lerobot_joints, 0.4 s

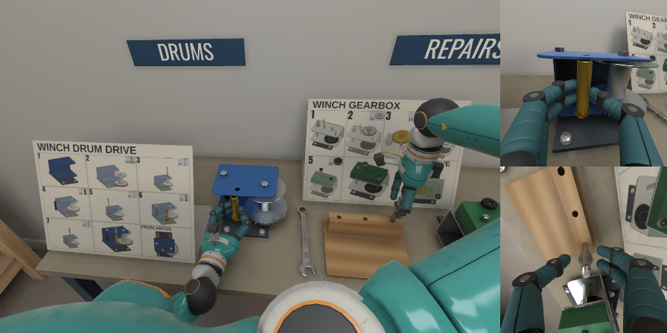R joints 105 104 -111 93 -73 69 -148, 394 -549 127, -1 0 -100, 89 -46 -1, 38, tips 0 -28 145, 12 27 146, -12 27 147. L joints 25 -5 -50 90 -70 -38 162, 477 -157 75, 93 -36 -1, -36 -93 0, 14, tips 0 15 145, 12 -16 146, -12 -16 146. Torso joints 463. Base. Camera -11 -182 648, 75 -4 -66, -10 -99 -6
{"right_j1.pos": 104.6, "right_j2.pos": 104.0, "right_j3.pos": -111.0, "right_j4.pos": 93.2, "right_j5.pos": -73.3, "right_j6.pos": 69.3, "right_j7.pos": -148.3, "right_grip.pos": 30, "right_thumb_x.pos": 0.0, "right_thumb_y.pos": -28.2, "right_thumb_z.pos": 145.0, "right_index_x.pos": 11.5, "right_index_y.pos": 26.8, "right_index_z.pos": 146.5, "right_middle_x.pos": -11.5, "right_middle_y.pos": 27.1, "right_middle_z.pos": 146.6, "left_j1.pos": 24.7, "left_j2.pos": -5.2, "left_j3.pos": -50.1, "left_j4.pos": 90.2, "left_j5.pos": -70.4, "left_j6.pos": -38.4, "left_j7.pos": 161.6, "left_grip.pos": 11, "left_thumb_x.pos": 0.0, "left_thumb_y.pos": 15.1, "left_thumb_z.pos": 144.6, "left_index_x.pos": 11.5, "left_index_y.pos": -15.8, "left_index_z.pos": 146.0, "left_middle_x.pos": -11.5, "left_middle_y.pos": -15.9, "left_middle_z.pos": 145.8, "t1.pos": 463.4, "forward.pos": 0.0, "left.pos": 0.0, "turn_left.pos": 0.0}

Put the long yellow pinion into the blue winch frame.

{"right_j1.pos": 104.5, "right_j2.pos": 104.0, "right_j3.pos": -111.0, "right_j4.pos": 93.2, "right_j5.pos": -73.3, "right_j6.pos": 69.3, "right_j7.pos": -148.3, "right_grip.pos": 30, "right_thumb_x.pos": 0.0, "right_thumb_y.pos": -27.8, "right_thumb_z.pos": 144.9, "right_index_x.pos": 11.5, "right_index_y.pos": 26.5, "right_index_z.pos": 146.5, "right_middle_x.pos": -11.5, "right_middle_y.pos": 27.6, "right_middle_z.pos": 146.5, "left_j1.pos": 27.2, "left_j2.pos": -6.5, "left_j3.pos": -48.5, "left_j4.pos": 86.5, "left_j5.pos": -71.2, "left_j6.pos": -37.3, "left_j7.pos": 163.5, "left_grip.pos": 0, "left_thumb_x.pos": 0.0, "left_thumb_y.pos": -1.0, "left_thumb_z.pos": 137.5, "left_index_x.pos": 11.5, "left_index_y.pos": -0.2, "left_index_z.pos": 139.4, "left_middle_x.pos": -11.5, "left_middle_y.pos": -2.3, "left_middle_z.pos": 140.6, "t1.pos": 463.5, "forward.pos": -0.1, "left.pos": 0.0, "turn_left.pos": 0.0}
